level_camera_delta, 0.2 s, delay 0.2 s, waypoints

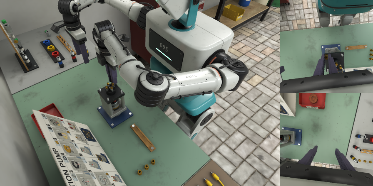R -306 623 785, 0 100 0, -60 0 80, 77. L -133 628 614, 0 100 0, 65 0 -76, 14. Base. Camera 815, -1 76 65, 100 1 0

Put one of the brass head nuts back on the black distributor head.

R500500500500500500500 L499502497499609501486 B500500500
